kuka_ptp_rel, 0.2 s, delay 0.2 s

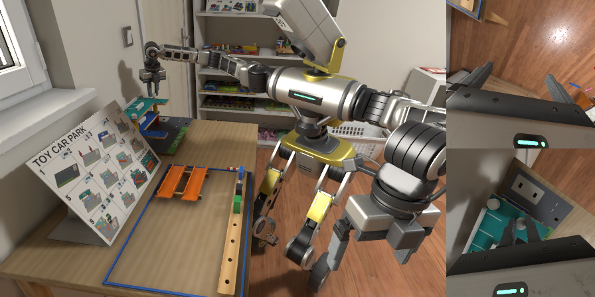R joints 78 106 -69 76 -100 95 70, 221 -712 185, -4 -21 -98, -98 19 0, 21. L joints 109 47 -97 66 99 -101 69, 531 348 240, 0 0 -100, -75 66 0, 110. Torso joints 289. Base. Camera 901 355 613, -64 -57 -51, -67 74 2

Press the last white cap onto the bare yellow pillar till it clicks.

R: PTP_REL {A1 -0.23, A2 0.19, A3 -0.95, A4 0.24, A5 0.41, A6 -1.08, A7 0.28}
R: GRIP(0.3)
